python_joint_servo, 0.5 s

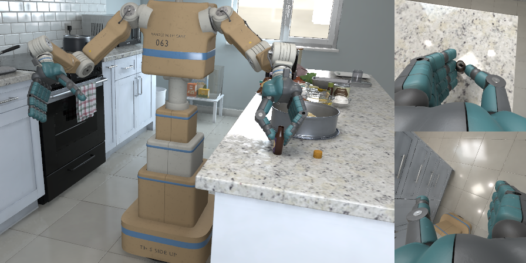R joints 31 34 85 64 -85 87, 646 -263 939, 38 53 -76, 35 -84 -41, 156, tips 0 -96 181, 43 93 184, 14 93 184, -14 93 184, -43 93 184. L joints 50 45 46 -141 66 -96, 768 585 979, 59 10 -80, 17 -98 0, 17, tips 0 24 180, 43 -19 183, 14 -19 184, -14 -19 183, -43 -19 183. Torso joints 519. Camera 1873 639 1324, -92 -26 -31, -28 96 4
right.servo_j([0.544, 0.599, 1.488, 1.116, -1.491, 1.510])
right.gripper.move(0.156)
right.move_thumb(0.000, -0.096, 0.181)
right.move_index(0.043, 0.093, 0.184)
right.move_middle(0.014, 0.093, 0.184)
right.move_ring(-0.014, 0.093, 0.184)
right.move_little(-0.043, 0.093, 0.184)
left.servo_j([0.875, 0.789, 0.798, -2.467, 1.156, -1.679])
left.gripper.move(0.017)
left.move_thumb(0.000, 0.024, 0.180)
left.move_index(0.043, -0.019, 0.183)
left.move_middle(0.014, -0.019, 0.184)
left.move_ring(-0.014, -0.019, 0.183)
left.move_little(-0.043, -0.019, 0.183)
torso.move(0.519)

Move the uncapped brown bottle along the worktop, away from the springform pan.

right.servo_j([0.549, 0.595, 1.478, 1.113, -1.492, 1.507])
left.servo_j([0.888, 0.779, 0.755, -2.468, 1.142, -1.698])
left.gripper.move(0.003)
left.move_thumb(0.000, 0.012, 0.176)
left.move_index(0.043, -0.014, 0.182)
left.move_middle(0.014, -0.013, 0.182)
left.move_ring(-0.014, -0.014, 0.182)
left.move_little(-0.043, -0.014, 0.182)
